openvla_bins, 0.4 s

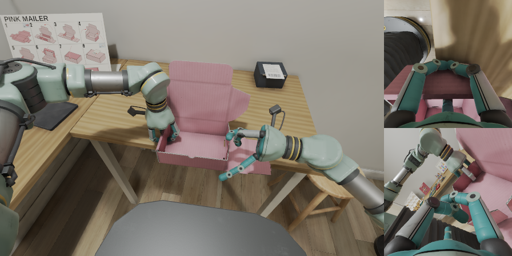R 87 20 508, -96 -18 21, 8 55 83, 81, tips 0 28 100, -5 -3 127, -96 56 128. L -100 35 670, 2 67 74, -34 -69 63, 3, tips 0 4 145, 5 -4 142, -15 -10 144. Base. Head 8 48. Camera 1340, 0 -66 -75

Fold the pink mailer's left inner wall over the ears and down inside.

129 120 131 87 162 139 158 128 128 129 125 127 125 126 129 127 128 124 131 128 130 131 0 128 128 128 128 128 128 128 128 128 128 128 128 128 128
